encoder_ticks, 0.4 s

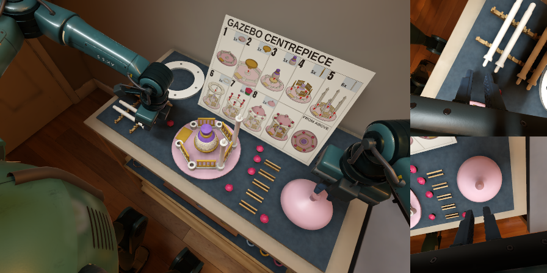R joints 112 65 -111 104 -81 87 37, 441 -335 179, 1 0 -100, 1 -100 0, 17. L joints 100 28 -115 107 -86 86 2, 397 153 82, -9 29 -95, 96 28 0, 20. Torso joints 373. Base. Camera 168 -213 647, 43 30 -85, 57 -82 0
3327,2788,787,3236,1122,3038,2468,17,3191,2367,737,3264,1071,3023,2075,20,373,0,0,2048

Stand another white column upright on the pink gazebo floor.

3329,2788,788,3235,1124,3040,2468,17,3203,2324,623,3262,986,3127,1965,20,371,0,0,2048
